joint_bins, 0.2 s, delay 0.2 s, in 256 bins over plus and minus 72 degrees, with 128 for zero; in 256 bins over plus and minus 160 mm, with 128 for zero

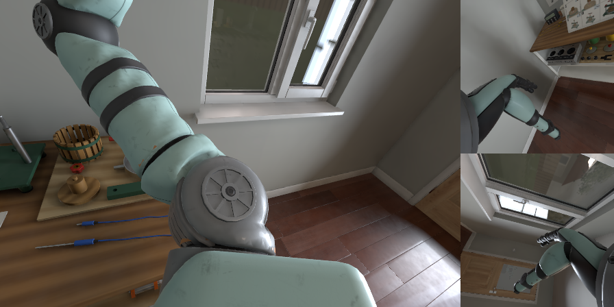R joints 112 55 26 112 -76 -84 -71, -22 -499 1428, -89 -15 -44, 0 -95 32, 81, tips 13 -10 103, 18 89 104, 3 90 105. L joints -16 92 50 125 115 -93 61, 397 397 1072, 0 0 -100, -100 0 0, 81, tips 13 10 103, 18 -89 104, 3 -89 105. Torso joints 210. Base. Head -85 38. Camera 89 -85 1343, -4 -79 -62, -98 -9 17

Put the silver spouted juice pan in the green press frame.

128 128 128 128 128 128 128 255 128 128 128 128 128 128 128 128 128 128 128 128 128 128 128 128 255 128 128 128 128 128 128 128 128 128 128 139 132 138 128 128
